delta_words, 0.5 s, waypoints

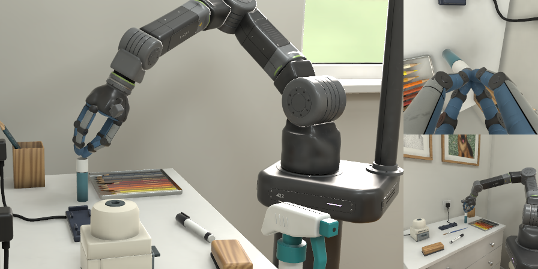R -249 321 1342, -47 87 -14, -80 -35 49, 2, tips 0 -8 148, 8 1 148, 0 10 148, -8 1 148. Camera 438, 1 21 98, 100 -3 0

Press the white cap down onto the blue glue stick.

R right 2 down 18 near 1 close 2t500507495i491501495m501491495r509501495
